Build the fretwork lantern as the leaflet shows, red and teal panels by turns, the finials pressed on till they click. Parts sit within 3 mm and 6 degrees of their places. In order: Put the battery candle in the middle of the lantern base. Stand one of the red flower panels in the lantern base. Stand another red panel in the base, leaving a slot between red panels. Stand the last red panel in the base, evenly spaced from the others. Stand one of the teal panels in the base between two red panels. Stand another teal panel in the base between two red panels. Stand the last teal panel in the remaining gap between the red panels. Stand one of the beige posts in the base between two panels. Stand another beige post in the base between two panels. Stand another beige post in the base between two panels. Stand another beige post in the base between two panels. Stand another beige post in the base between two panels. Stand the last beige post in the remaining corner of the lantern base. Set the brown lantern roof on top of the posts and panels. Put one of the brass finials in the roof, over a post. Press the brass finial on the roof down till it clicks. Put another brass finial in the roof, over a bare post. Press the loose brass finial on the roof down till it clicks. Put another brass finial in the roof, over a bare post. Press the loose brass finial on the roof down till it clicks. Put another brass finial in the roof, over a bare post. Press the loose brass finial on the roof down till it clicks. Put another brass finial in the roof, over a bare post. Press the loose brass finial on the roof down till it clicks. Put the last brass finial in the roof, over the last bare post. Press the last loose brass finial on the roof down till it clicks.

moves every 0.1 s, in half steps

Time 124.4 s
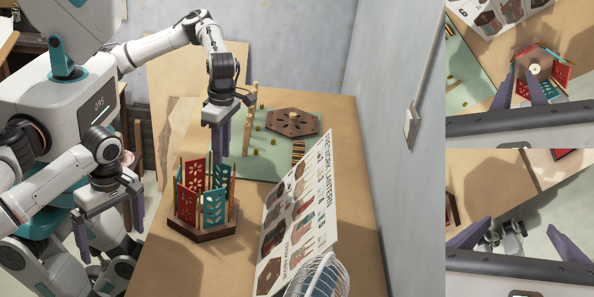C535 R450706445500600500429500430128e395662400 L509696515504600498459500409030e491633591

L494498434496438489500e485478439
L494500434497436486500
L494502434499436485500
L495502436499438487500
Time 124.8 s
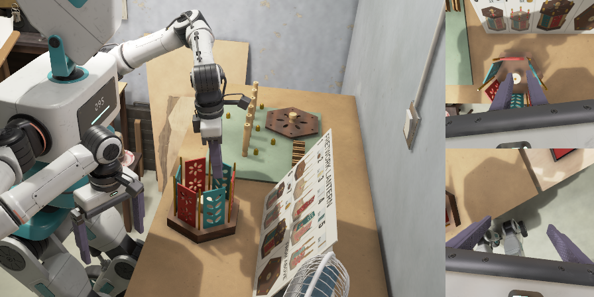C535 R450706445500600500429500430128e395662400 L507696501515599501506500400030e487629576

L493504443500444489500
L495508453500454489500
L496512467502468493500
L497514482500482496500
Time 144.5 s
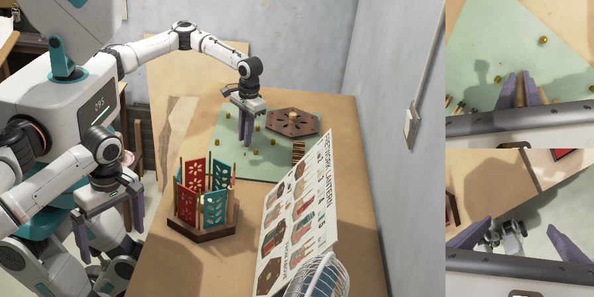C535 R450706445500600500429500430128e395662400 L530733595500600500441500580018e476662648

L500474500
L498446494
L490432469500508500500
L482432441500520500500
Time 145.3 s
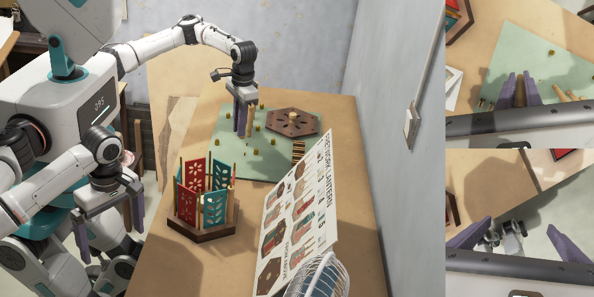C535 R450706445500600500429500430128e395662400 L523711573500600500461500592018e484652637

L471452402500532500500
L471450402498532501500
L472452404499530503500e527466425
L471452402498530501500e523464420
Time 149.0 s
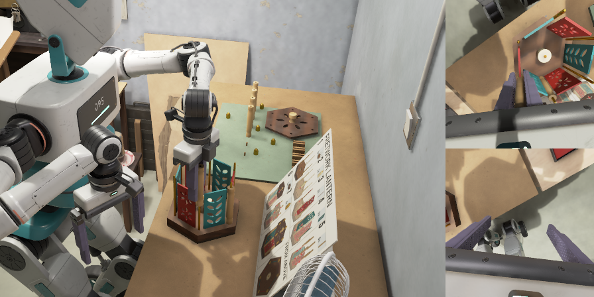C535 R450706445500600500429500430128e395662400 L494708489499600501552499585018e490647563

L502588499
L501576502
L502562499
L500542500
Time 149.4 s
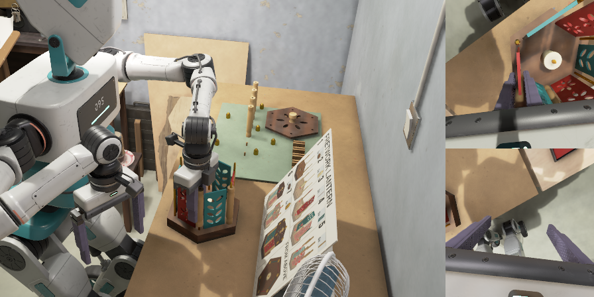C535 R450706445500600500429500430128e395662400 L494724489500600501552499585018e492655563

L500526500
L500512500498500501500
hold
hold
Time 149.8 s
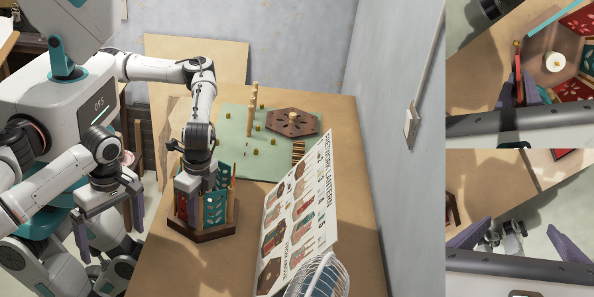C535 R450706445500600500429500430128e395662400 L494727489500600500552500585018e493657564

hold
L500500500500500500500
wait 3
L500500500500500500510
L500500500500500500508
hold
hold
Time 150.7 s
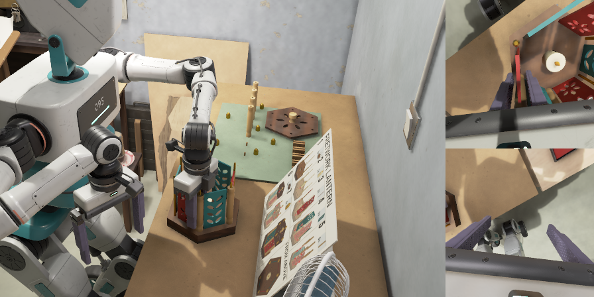C535 R450706445500600500429500430128e395662400 L494727489500600500552500585028e493657564

L500496500
L500484500
L500464500
L500442500
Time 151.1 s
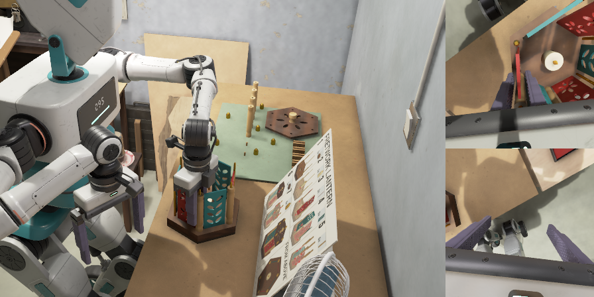C535 R450706445500600500429500430128e395662400 L494724489500600500552500585026e493655564

L502426499
L500418500
L499416498e485454495
L499416498e483452494
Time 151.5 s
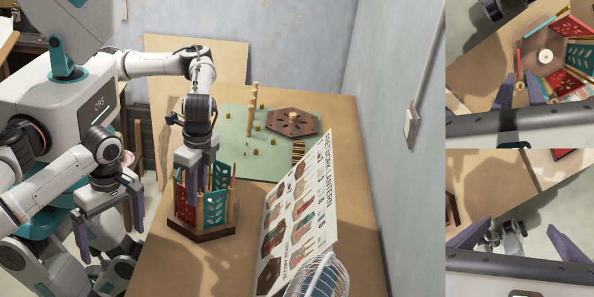C535 R450706445500600500429500430128e395662400 L494706489500600500552500585026e490647564

L503424514500496500507
L514444548500486500500
L524464579501478502500
L528484596501474502500e520490591
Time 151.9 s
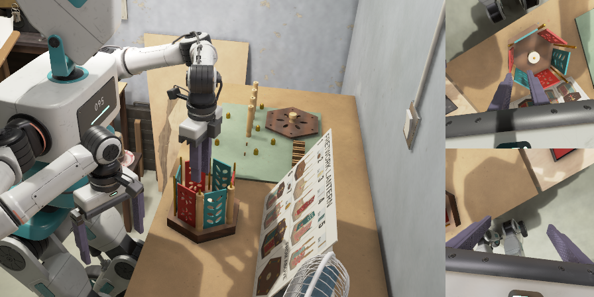C535 R450706445500600500429500430128e395662400 L497693498500600500544501590033e491641572

L529496603502472499500e516494599
L529500604502470499500e512502598
L529502604501470502500e505506597
L529502604501470502500e498506595
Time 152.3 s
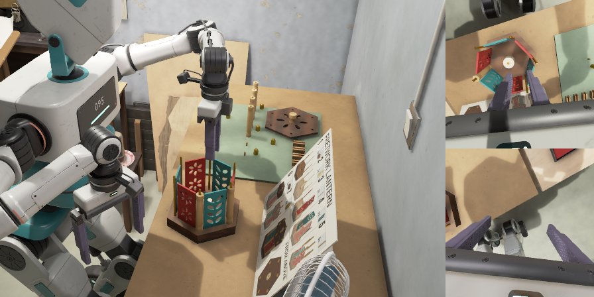C535 R450706445500600500429500430128e395662400 L503693518500600499526500597033e495641594

L529502604503472501500e492508591
L529504603503472501500e486508587
L529506603503470501500
L529508604502470499500
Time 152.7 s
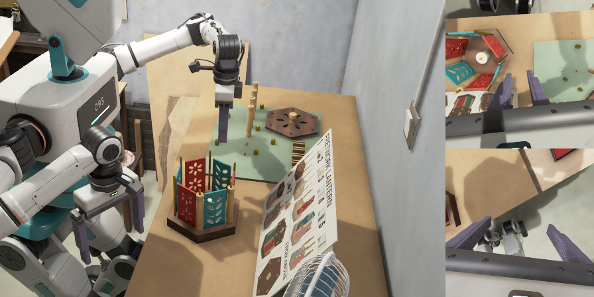C535 R450706445500600500429500430128e395662400 L511694543500600500501500600033e492643614

L529512604500472500500
L529514603501472502500
L529512603503472501500e466514569
L529512603502472499500e464512563
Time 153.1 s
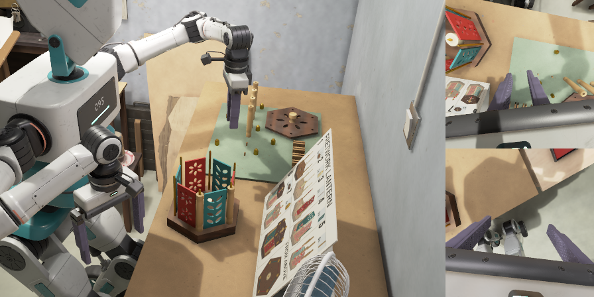C535 R450706445500600500429500430128e395662400 L517696563499600499482501598033e486648631

L529512603502472499500e463516559
L529514604502470499500
L529512603502470499500
L529512603500472500500
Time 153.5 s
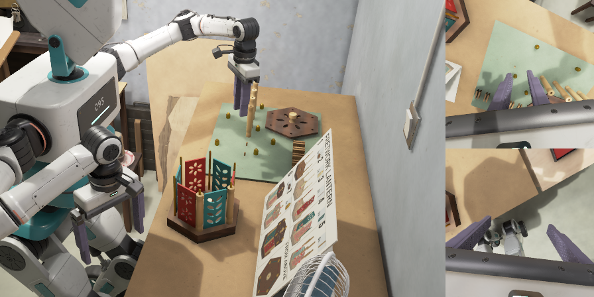C535 R450706445500600500429500430128e395662400 L525699588500600500458500591033e478652644

L529512598500474500500
L525514589502476499500
L520514569502480499500e481504518
L513514544502486499500
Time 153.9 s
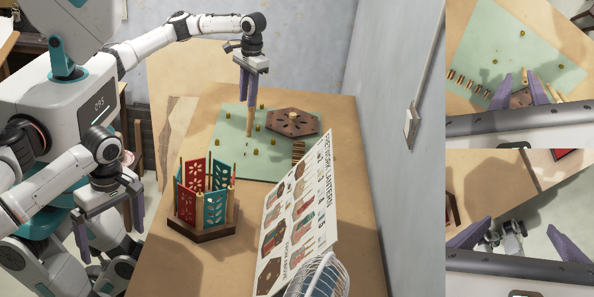C535 R450706445500600500429500430128e395662400 L531702607500600499443500582033e473655650

L507512523
L504508509502498499500
hold
hold
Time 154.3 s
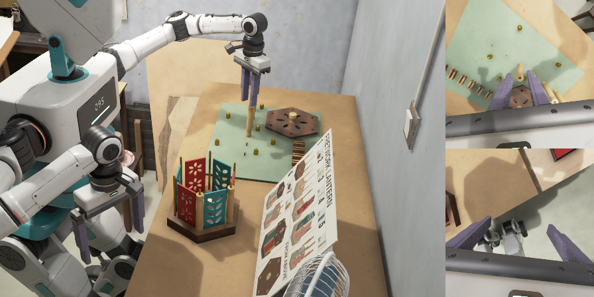C535 R450706445500600500429500430128e395662400 L532704610500600500440500580033e472656651

L499510498
L501524497
L501544497
L499560498
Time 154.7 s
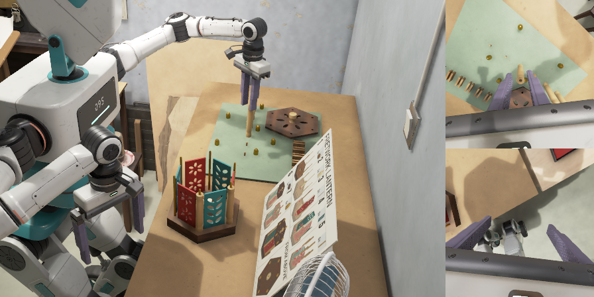C535 R450706445500600500429500430128e395662400 L532709609500600500440500580033e472657651

L498576501
L501582502
L500576500
L500564500
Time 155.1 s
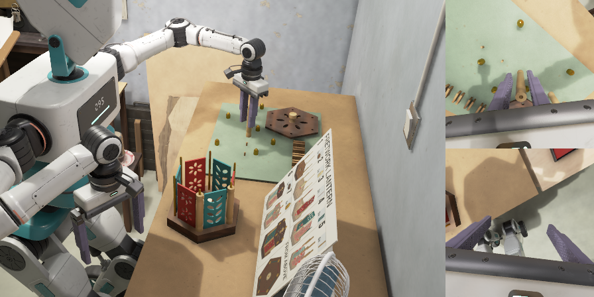C535 R450706445500600500429500430128e395662400 L532726610500600500440499580033e471662653

L500544500
L500526500
hold
L500502500
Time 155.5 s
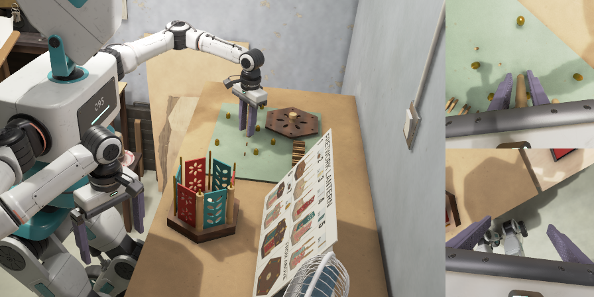C535 R450706445500600500429500430128e395662400 L532733610500600500440500580033e471664653

hold
L500500500500500500467
hold
hold
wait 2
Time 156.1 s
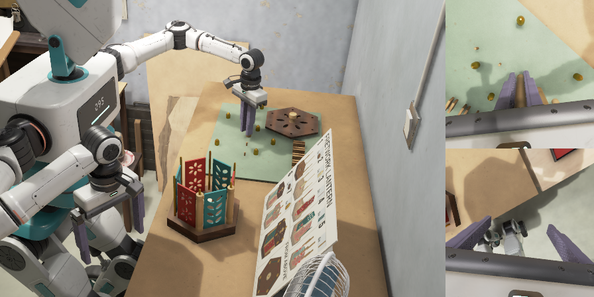C535 R450706445500600500429500430128e395662400 L532733610500600500440500580018e471664653

hold
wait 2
L500474500e498488501
L500446496e501480497
L496436467500492500500e511478489
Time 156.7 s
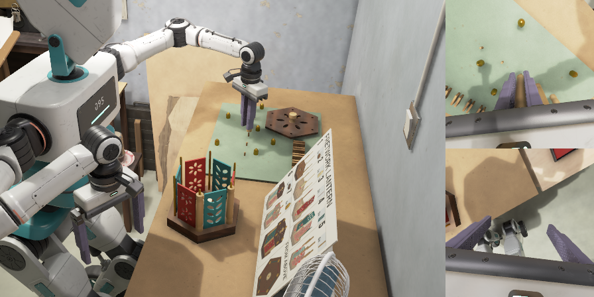C535 R450706445500600500429500430128e395662400 L532725609500600500439500580018e471662653

L491438437501482502500e529480474
L491446414501478502500e538476464
L491456403500474500500e541472456
L489460399500472500500
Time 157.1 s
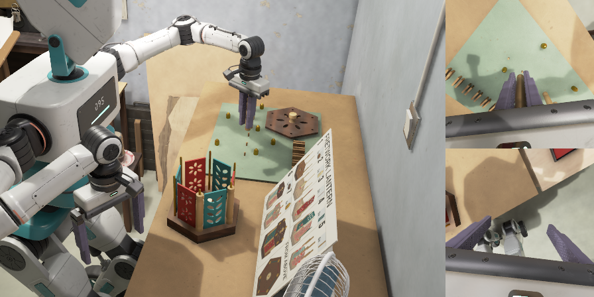C535 R450706445500600500429500430128e395662400 L529714589500600501426500567018e478657645

L487462398498474501500
L489462397498474501500
L489462399500472500500
L489462399500472500500e536468431
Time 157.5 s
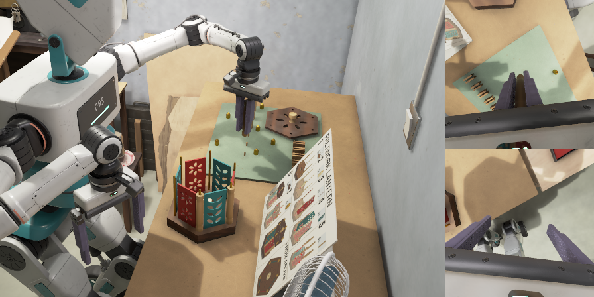C535 R450706445500600500429500430128e395662400 L526705567500600501414499551018e487651632

L489462397498472501500e532466426
L489462397498472501500e528468421
L489462397500474500500e522470419
L489460399499474498500e518470414
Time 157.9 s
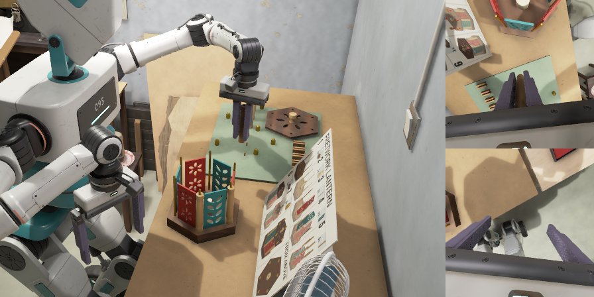C535 R450706445500600500429500430128e395662400 L523697545499600501405499532018e492644614

L487462400499472498500e511470412
L489462399497472499500e506470408
L489464399498474501500
L490476407500476500500
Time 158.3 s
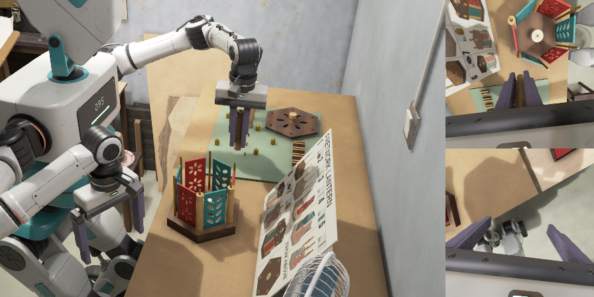C535 R450706445500600500429500430128e395662400 L520689523499600501401499512018e493638593

L491492420499478498500
L494510451499486498500
L498518479
L500514494
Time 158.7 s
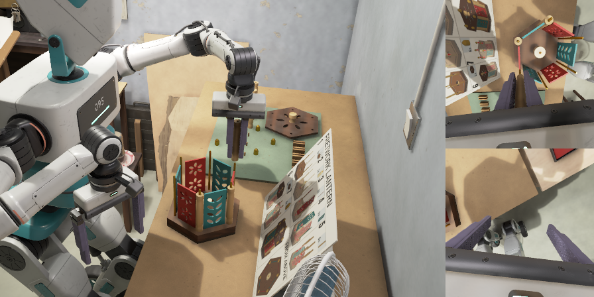C535 R450706445500600500429500430128e395662400 L518691514500600501400500503018e493638582

L499506498498500501500
hold
hold
hold
L501502502
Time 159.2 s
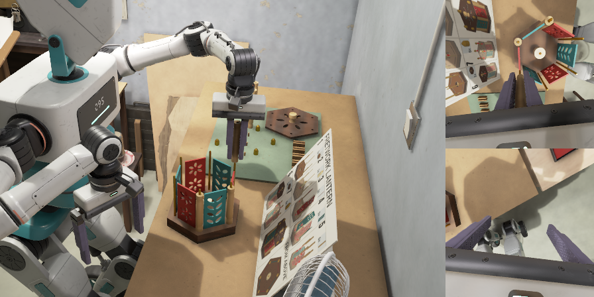C535 R450706445500600500429500430128e395662400 L518691514499600500400499503018e493639583

L503504501499500498500
L503506501
L500508500
L500510500
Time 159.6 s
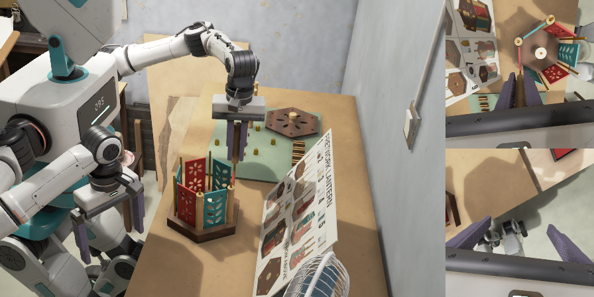C535 R450706445500600500429500430128e395662400 L518693514500600500400500503018e493639583

L500510500
L500510500
L500508500
L500504500
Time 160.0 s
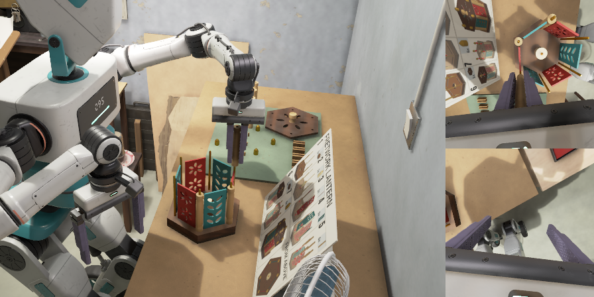C535 R450706445500600500429500430128e395662400 L519695514500600500400500503018e494640584

L500502500
hold
hold
L500516500e501500502
L500538500
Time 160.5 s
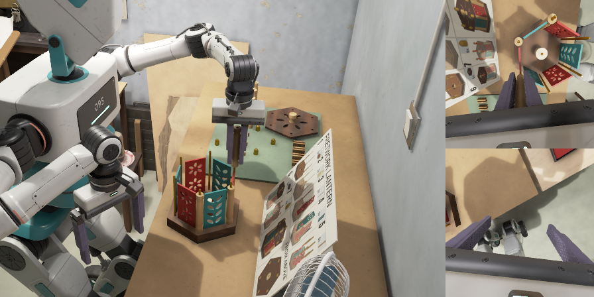C535 R450706445500600500429500430128e395662400 L519696514500600500400500503018e494640584

L500562500
L500582500
L500590500
L500588500500500500500e510534503
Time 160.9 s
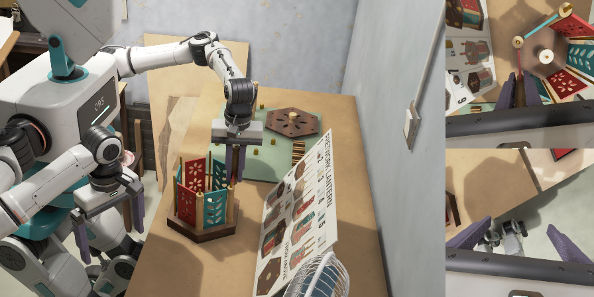C535 R450706445500600500429500430128e395662400 L519713514500600500400500503018e496648586

L500576500
L500560500
L500542500
L500524500
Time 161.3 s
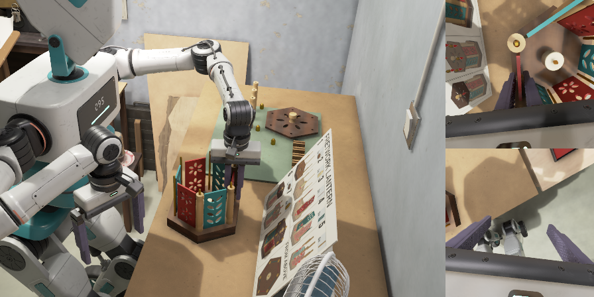C535 R450706445500600500429500430128e395662400 L519726514500600500400500503018e498654586

L500512500
hold
hold
L500500500
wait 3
L500500500500500500510
L500500500500500500508
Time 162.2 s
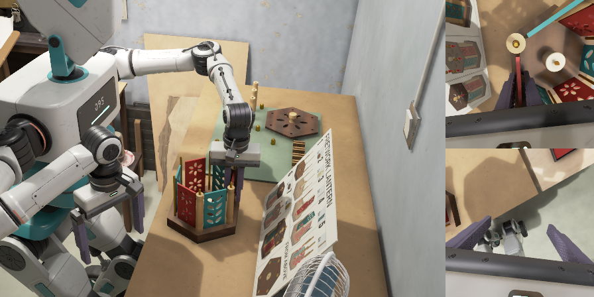C535 R450706445500600500429500430128e395662400 L518727514500600500400500503018e498654586

hold
hold
hold
hold
hold
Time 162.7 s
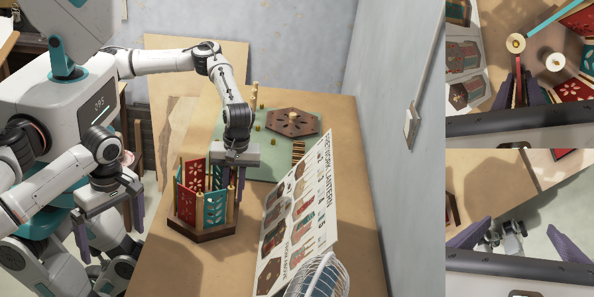C535 R450706445500600500429500430128e395662400 L518727514500600500400500503026e498654586

L500490500
L500476500
L502452499
L500434500
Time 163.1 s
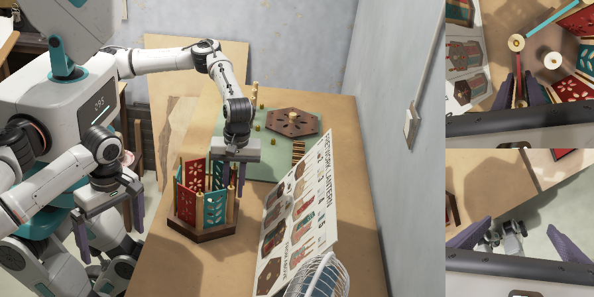C535 R450706445500600500429500430128e395662400 L519722514500600500400500503026e497652586

L500422500
L500418500e488456492
L500416500
L499418503502500499507
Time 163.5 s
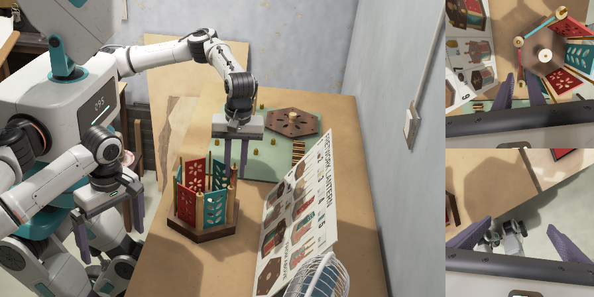C535 R450706445500600500429500430128e395662400 L519704514500600500400500503026e495644585

L504432526502492499500
L510452560500484500500
L515478589500480500500
L515498601500476500500e494498590
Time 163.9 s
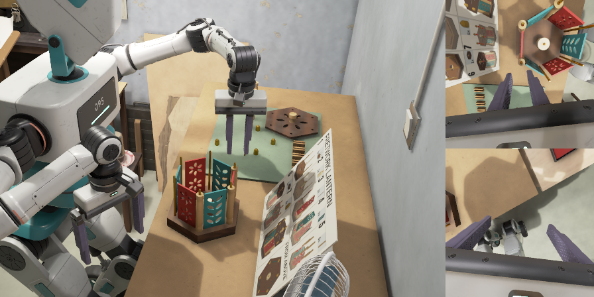C535 R450706445500600500429500430128e395662400 L521693525501600500400501493033e494639594

L514508604501474502500e490502592
L517508605501476502500e486508587
L517508605501476502500e481510584
L517510605500474500500
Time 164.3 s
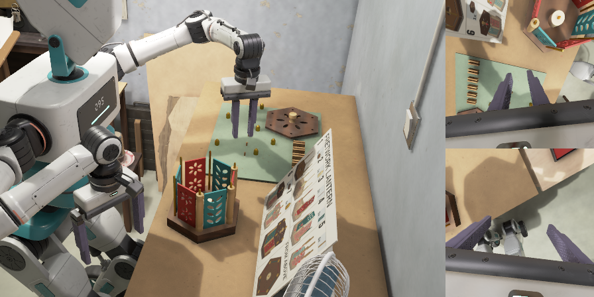C535 R450706445500600500429500430128e395662400 L525695548500600500403500475033e491641614

L516510603500474500500
L514510604501476502500
L517508605503476501500
L517508605503474501500e465512560
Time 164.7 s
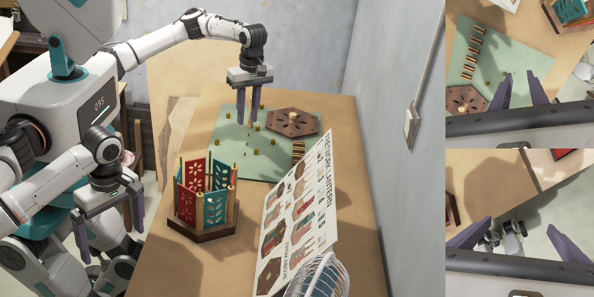C535 R450706445500600500429500430128e395662400 L529697571500600500410500457033e486645631

L516508603502474499500e464510557
L517508605502476499500e464514552
L515510606500476500500e465516548
L515510606500474500500
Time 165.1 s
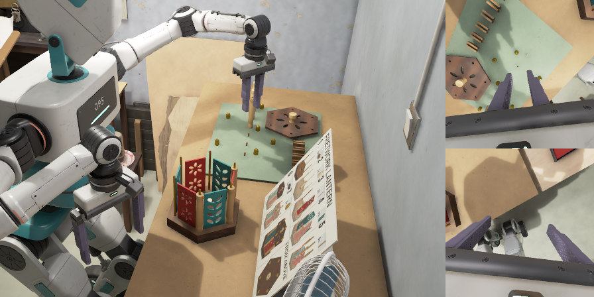C535 R450706445500600500429500430128e395662400 L533698591500600500418500442033e478648643

L517508605502474499500
L516508603503476501500
L514510593501478502500
L512512581502480499500
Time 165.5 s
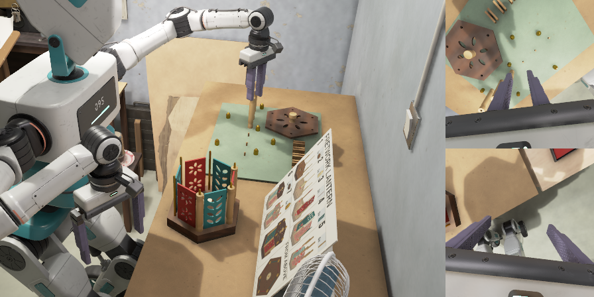C535 R450706445500600500429500430128e395662400 L537701616499600500432499426033e473652649

L510514558502486499500
L507512534502492499500
L503508514
hold
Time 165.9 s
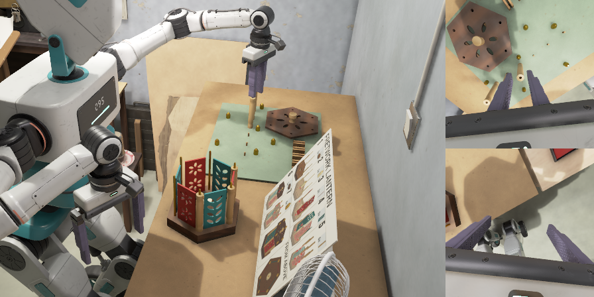C535 R450706445500600500429500430128e395662400 L539703625500600500438500422033e471654651

hold
L500510500
L499524498
L499544498497500499500e494506507
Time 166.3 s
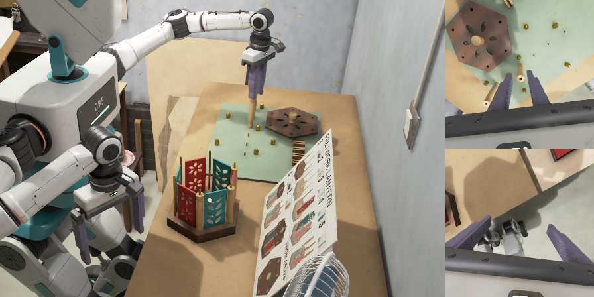C535 R450706445500600500429500430128e395662400 L538706625500600501438500422033e471655652

L500562500
L501576502
L500584500500500500500
L500578500
